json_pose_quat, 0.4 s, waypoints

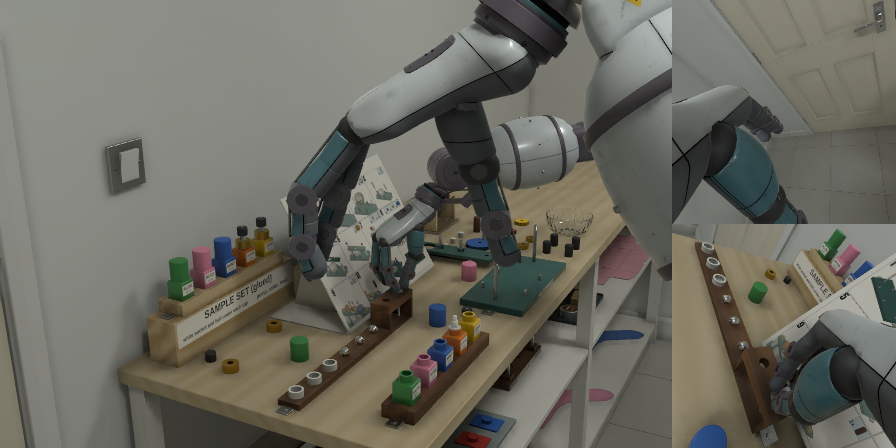R 667 -598 84, 0 0 -100, 96 27 0, 0, tips 22 49 153, 34 69 155, 9 68 155. L 698 398 518, 0 0 -100, -100 0 0, 119, tips 21 14 152, 30 -130 154, 6 -130 154. Base. Camera 731 994 733, 4 -95 -31, -100 -3 -3
{"right": {"position": [0.667, -0.598, 0.084], "rotation": [0.002, 0.603, 0.798, 0.000], "gripper": 0.000, "thumb": [0.022, 0.049, 0.153], "index": [0.034, 0.069, 0.155], "middle": [0.009, 0.068, 0.155]}, "left": {"position": [0.698, 0.398, 0.518], "rotation": [0.001, 0.707, -0.707, 0.000], "gripper": 0.119, "thumb": [0.021, 0.014, 0.152], "index": [0.030, -0.130, 0.154], "middle": [0.006, -0.130, 0.154]}, "base": [0.000, 0.000, 0.000]}

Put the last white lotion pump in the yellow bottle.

{"right": {"position": [0.667, -0.598, 0.107], "thumb": [0.022, 0.059, 0.150], "index": [0.033, 0.065, 0.153], "middle": [0.009, 0.064, 0.153]}, "left": {"position": [0.699, 0.398, 0.518]}}
